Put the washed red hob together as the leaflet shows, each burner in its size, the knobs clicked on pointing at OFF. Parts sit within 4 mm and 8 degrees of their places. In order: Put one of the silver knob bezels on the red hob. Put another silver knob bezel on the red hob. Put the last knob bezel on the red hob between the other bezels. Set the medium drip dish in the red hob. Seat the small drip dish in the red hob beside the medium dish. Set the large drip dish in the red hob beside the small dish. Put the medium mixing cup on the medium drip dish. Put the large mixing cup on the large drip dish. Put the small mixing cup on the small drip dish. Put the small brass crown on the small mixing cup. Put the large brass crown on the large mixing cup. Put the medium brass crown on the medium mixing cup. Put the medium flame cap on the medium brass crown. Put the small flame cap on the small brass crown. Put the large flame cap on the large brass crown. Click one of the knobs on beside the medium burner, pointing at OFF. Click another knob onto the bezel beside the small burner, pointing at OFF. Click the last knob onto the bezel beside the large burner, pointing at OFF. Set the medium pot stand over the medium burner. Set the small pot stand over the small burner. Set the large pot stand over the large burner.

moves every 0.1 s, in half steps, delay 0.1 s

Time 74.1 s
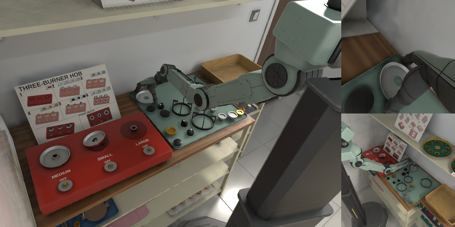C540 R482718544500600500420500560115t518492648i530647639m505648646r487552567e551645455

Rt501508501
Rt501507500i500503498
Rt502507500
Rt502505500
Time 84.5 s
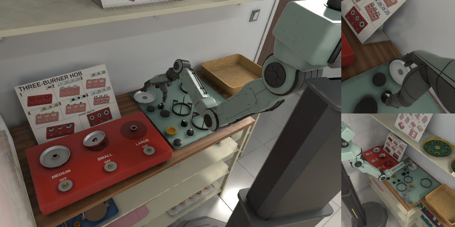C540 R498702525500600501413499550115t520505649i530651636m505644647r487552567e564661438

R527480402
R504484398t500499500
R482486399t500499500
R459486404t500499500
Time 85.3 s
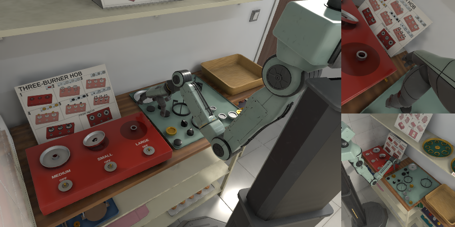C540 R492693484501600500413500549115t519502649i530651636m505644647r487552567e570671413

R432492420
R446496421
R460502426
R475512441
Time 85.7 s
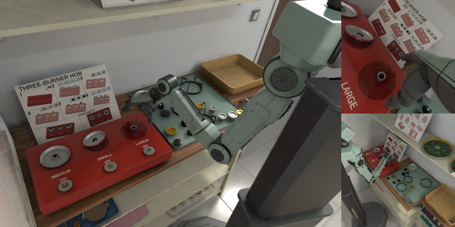C540 R478692467501600500413501549115t519502649i530651636m505644647r487552567e567672408

R488518461
R497514482
hold
R500500500
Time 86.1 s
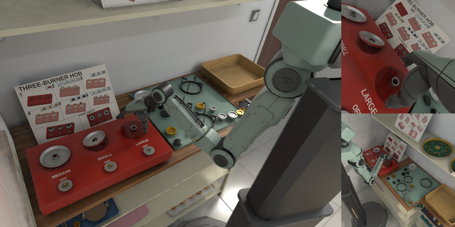C540 R474694457501600500413501549115t519502649i530651636m505644647r487552567e568672404

hold
R498496500500502500500t501492500i501470514m503475502r500496513
R492484496504506498500t501489499m503478502
R484474493506510496500t501491500
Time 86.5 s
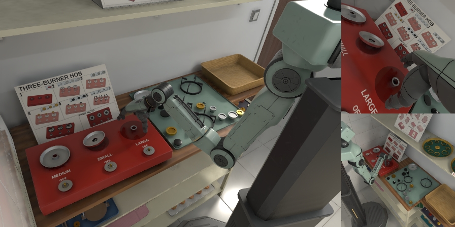C540 R474694457501600500413501550115t519497649i531636644m507630649r487549573e568672404

R471480488506518494500t500496500
R459492484504524494500
R453496481504528494500
R451496479506532494500
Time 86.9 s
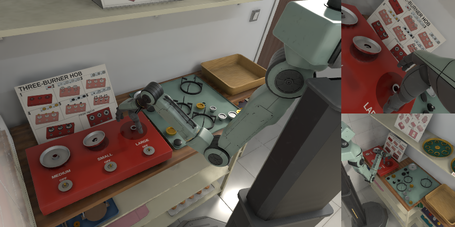C540 R467690454506600503422502563112t519491649i531622650m508622649r487548580e561671405

R449496479506532494500
R449496479504532494500
R449496479504532494500
R449496479504532494500
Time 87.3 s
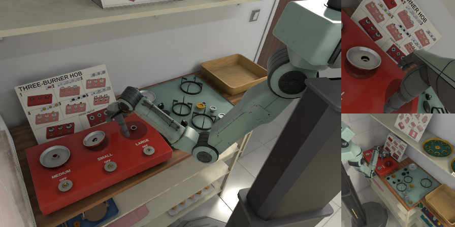C540 R456690450512599504441503581112t519491649i531622650m508622649r487548580e548667404

R449496479502532492500
R449496481502530492500
R449496481502530494500
R449496481502532494500
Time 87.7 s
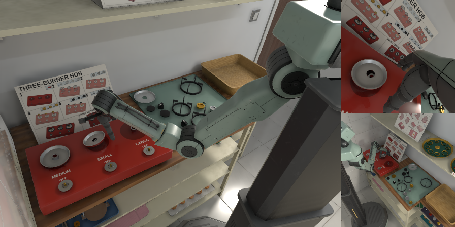C540 R445689445519598503463505593112t519491649i531622650m508622649r487548580e532658403

R451496481500530492500
R455496482500528492500
R459496484500526494500
R463498486500524496500
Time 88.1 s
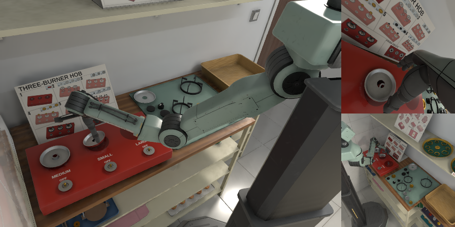C540 R434688441525597498486506599112t519491649i531622650m508622649r487548580e515645402

R467500488500520494500
R473504491498516494500
R484506495498510496500
R494504498
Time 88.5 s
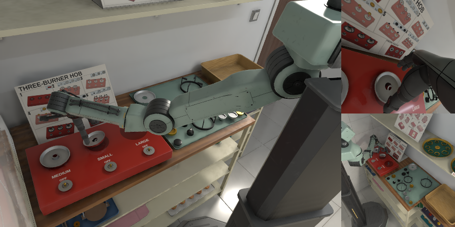C540 R428689438529596493501507600112t519491649i531622650m508622649r487548580e502629402

hold
R502500500500500500500
R502500500
hold
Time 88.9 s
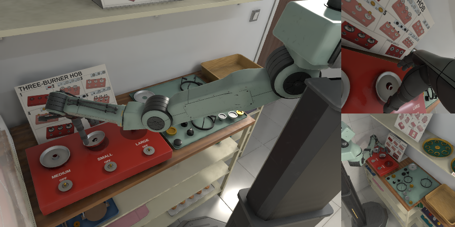C540 R427689438529595493502507600112t519491649i531622650m508622649r487548580e500626402

R502508500
R508522498
R512530495
R512528497
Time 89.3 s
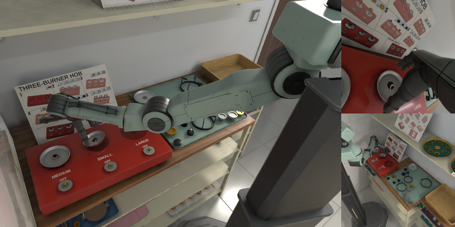C540 R428692437529595493502507600112t519491649i531622650m508622649r487548580e500627402

R508522498
R506518500
R504514500
R504510500
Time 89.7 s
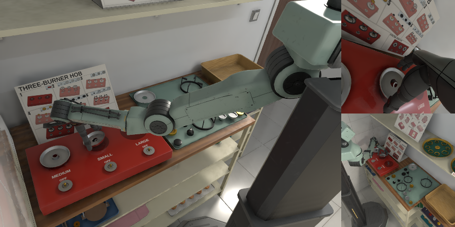C540 R430697437529595493502507600112t519491649i531622650m508622649r487548580e502630402

hold
R502502500
R500500500
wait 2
Rt500503500i500495500m500496500
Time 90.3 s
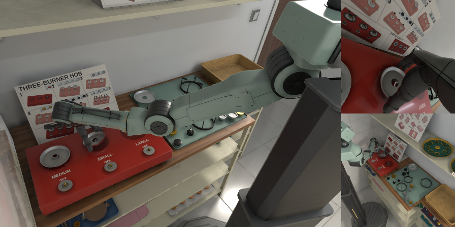C540 R430698437529595493502507600112t519491649i531622650m508622649r487548580e502630401

Rt500505500i500494500m500494500
Ri500494500m500494500
Rt500504499i500494500m500494500
Rt500504500i500494500m500494500
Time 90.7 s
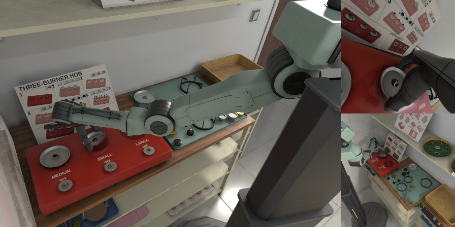C540 R430698437529595493502507600100t520496649i531615650m508616649r487548580e502630401

Rt500505500i500494500m500494500
Rt500501500i500499500m500494500
Rt500502500i500498500m500499500
Rt500507501i499496500m500499500r500500499
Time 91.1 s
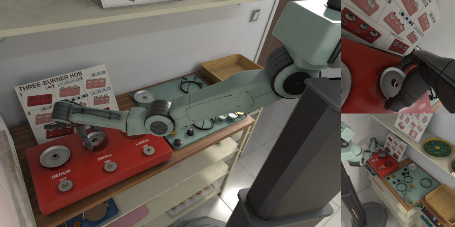C540 R430698437529595493502507600094t520497648i531611650m508610649r487548580e502630401

Rt500512502i499494501m500497501r500500497
Rt500515501i499493501m500495500r500500496
Rt500514501m500494500
R500498500r500500496
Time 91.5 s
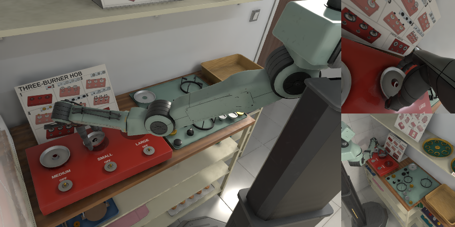C540 R430698437529595493502507600092t519499649i531611650m508610650r487548577e502630401

R500494500i500492501
R500488500r500500497
R502486500500500502500r500501497
R504488500502500508500
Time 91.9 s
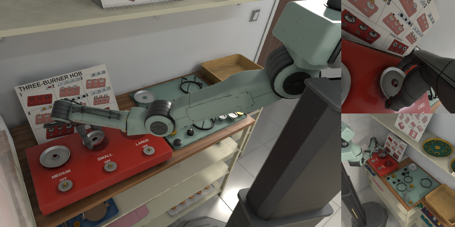C540 R430696437529595493502507600092t519499649i531611650m508610650r487548573e502630401

R510492497505500516500r500501497
R514494495505500522500
R516496495505500524500r500501497
R516498495505500524500
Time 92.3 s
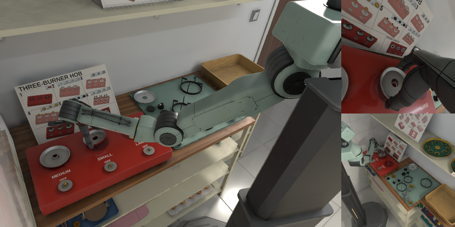C540 R432695437516599496501504600092t519499649i531611650m508610650r487550570e511641400

R514500497505500520500
R510500497505500514500t501512501r500502499
R506500498503500510500
R502500500502500506500
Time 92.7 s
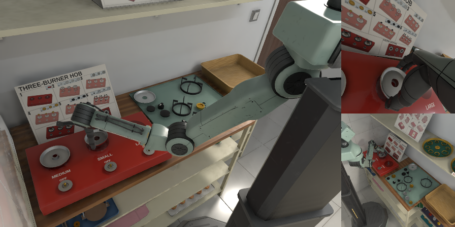C540 R434694436502600500501500600092t519499649i531611650m508610650r487551567e521651398

R502500500
hold
hold
R502504500498500502500
R504506502498500504500
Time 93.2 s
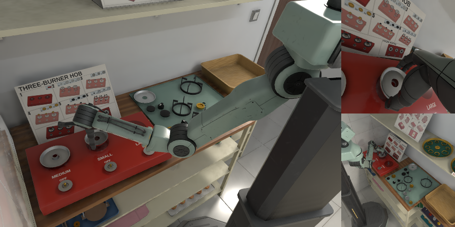C540 R434695436500600500501500600092t519499649i531611650m508610650r487552567e523652398

R504508502498500504500
R502508500498500504500
R500510500
R500508500
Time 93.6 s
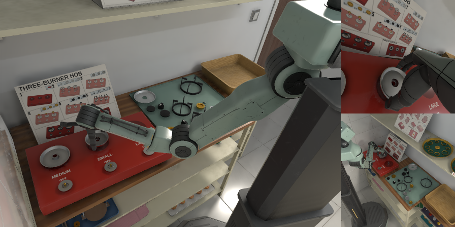C540 R434696436497600499500501600092t519499649i531611650m508610650r487552567e525654398

R500508500
R500508500
hold
hold
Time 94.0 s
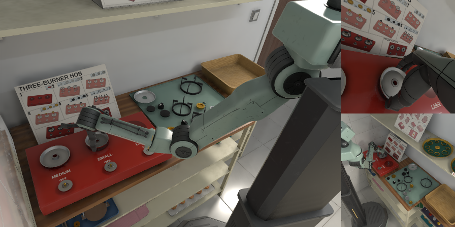C540 R434698436497600499501501600092t519499649i531611650m508610650r487552567e525654398

hold
R500506500
R500514500
R500514500
R500510500
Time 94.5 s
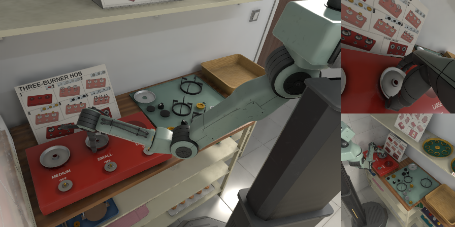C540 R434700436497600499500501600092t519499649i531611650m508610650r487552567e525654398

R502506500
hold
R500506500
hold
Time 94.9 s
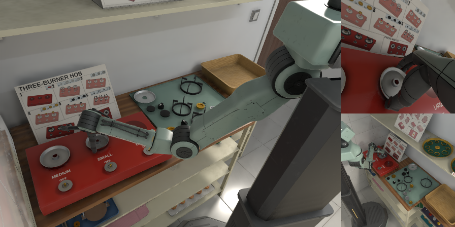C540 R434701436497600499500501600092t520499649i531610650m508610649r487552567e525654398

Rt499502501i500500501m500506500
Rt498502501i501506499m501506500
Rt498502501i502506499
Rt498502501i503506499m502506500
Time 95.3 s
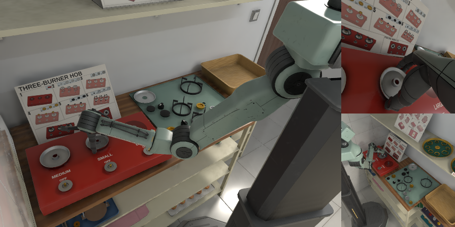C540 R434701436497600500501500600094t519498649i532612650m508612649r487552567e525654398

Rt498502501i502506499m502506500
Ri500506499m502506500
Ri500506499m501506500
Rt499499500i500506498m500506499
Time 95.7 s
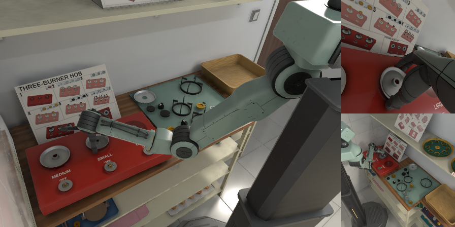C540 R434701436497600499501501600100t516499650i534620649m509616649r487552567e525654398

Rt499497500i500506499m499506500
Rt499495499i500506498m498506499
Rt499490497i500506498m497506499
Rt500491498i501506498m498506499
